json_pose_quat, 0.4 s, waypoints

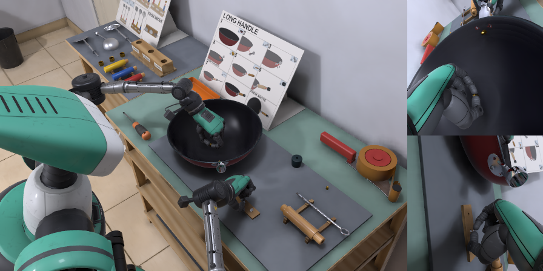R 554 -2 19, 44 -17 -88, 45 89 6, 0, tips 18 35 106, 19 54 108, 7 44 68, -10 41 61, -21 40 55. L 535 246 30, 1 0 -100, -63 78 -1, 0, tips 18 -35 106, 19 -54 108, 6 -44 64, -10 -42 57, -22 -41 52. Base. Camera 298 -659 952, 17 71 -68, 95 -30 -8
{"right": {"position": [0.554, -0.002, 0.019], "rotation": [0.242, 0.232, 0.942, -0.029], "gripper": 0.000, "thumb": [0.018, 0.035, 0.106], "index": [0.019, 0.054, 0.108], "middle": [0.007, 0.044, 0.068], "ring": [-0.010, 0.041, 0.061], "little": [-0.021, 0.040, 0.055]}, "left": {"position": [0.535, 0.246, 0.030], "rotation": [0.003, -0.333, 0.943, -0.004], "gripper": 0.000, "thumb": [0.018, -0.035, 0.106], "index": [0.019, -0.054, 0.108], "middle": [0.006, -0.044, 0.064], "ring": [-0.010, -0.042, 0.057], "little": [-0.022, -0.041, 0.052]}, "base": [0.000, 0.000, 0.000]}

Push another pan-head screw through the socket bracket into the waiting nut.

{"right": {"position": [0.552, 0.000, 0.042], "rotation": [0.213, 0.256, 0.943, -0.008], "thumb": [0.018, 0.038, 0.105], "index": [0.019, 0.052, 0.107], "middle": [0.006, 0.044, 0.067], "ring": [-0.010, 0.041, 0.060], "little": [-0.020, 0.040, 0.056]}, "left": {"rotation": [0.002, -0.333, 0.943, -0.003], "thumb": [0.018, -0.039, 0.105], "index": [0.019, -0.051, 0.106], "ring": [-0.011, -0.042, 0.057], "little": [-0.021, -0.041, 0.052]}}
